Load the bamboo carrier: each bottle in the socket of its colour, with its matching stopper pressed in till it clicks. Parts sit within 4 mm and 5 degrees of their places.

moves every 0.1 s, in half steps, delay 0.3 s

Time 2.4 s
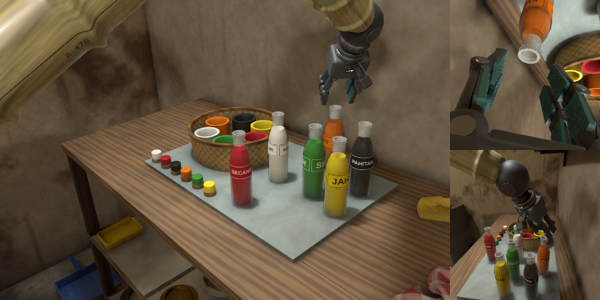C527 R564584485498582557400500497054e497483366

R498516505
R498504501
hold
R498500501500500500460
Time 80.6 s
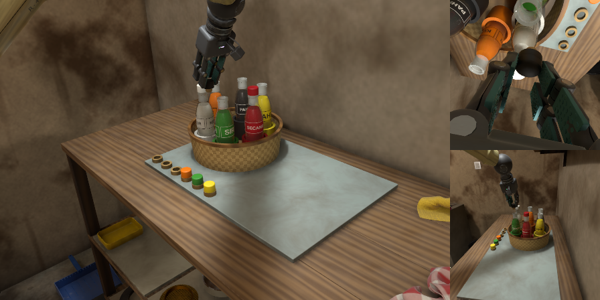C527 R484574512471587540419500441028e473469385

R549512596e499600582
R543514584e494598574
R532512564e493582558
R515506537
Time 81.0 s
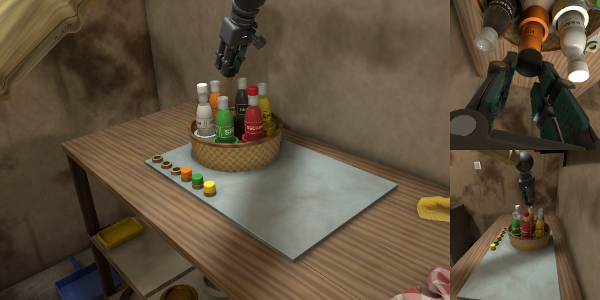C527 R498573531471587539419499441028e474485402

hold
R500498500
hold
hold
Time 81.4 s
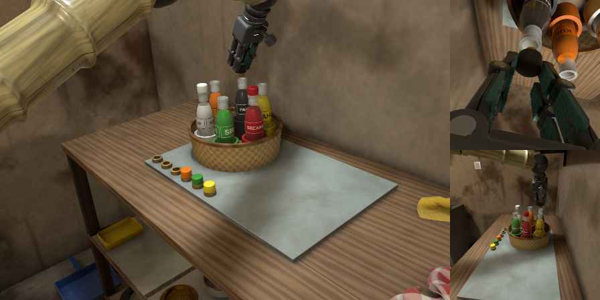C527 R506576545471587540419500441028e472503414

R500506500
R500512500
R502520499
R502526499
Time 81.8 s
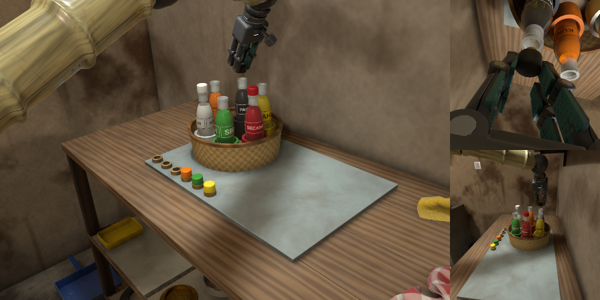C527 R506575545471587540419500442028e472503414

R500528500
R497528499
R497528499
R498536501
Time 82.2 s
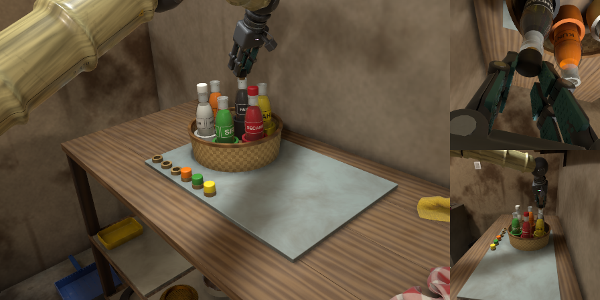C527 R506579545471587540419500442028e473504415

hold
R498534501
R498522501
R498506501
